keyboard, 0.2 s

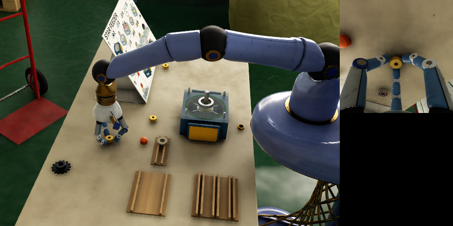R -159 963 1102, 1 100 0, -100 1 10, 30, tips 0 -24 146, 19 11 145, -19 11 145. Base. Camera 980, 3 61 79, 100 -4 0

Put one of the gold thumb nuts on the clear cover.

> x2 thumb 0 6 0 index -4 -3 0
